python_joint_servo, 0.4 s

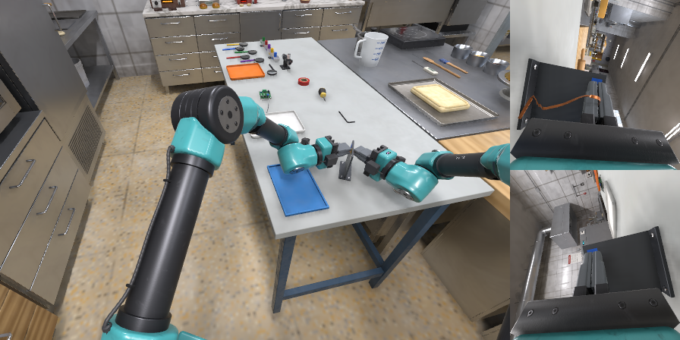R joints 7 50 85 100 54 -52, 757 -118 89, 61 79 -4, -7 1 -100, 0. L joints -7 57 82 115 49 -62, 758 -71 89, 58 -82 -2, 3 1 100, 0. Camera 48 24 625, 68 21 -70, 29 -96 0
right.servo_j([0.125, 0.869, 1.487, 1.750, 0.951, -0.909])
right.gripper.move(0.000)
left.servo_j([-0.122, 0.998, 1.439, 2.003, 0.856, -1.085])
left.gripper.move(0.000)

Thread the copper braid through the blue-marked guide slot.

right.servo_j([0.122, 0.867, 1.487, 1.747, 0.945, -0.902])
right.gripper.move(0.018)
left.servo_j([-0.123, 1.000, 1.437, 2.006, 0.857, -1.085])
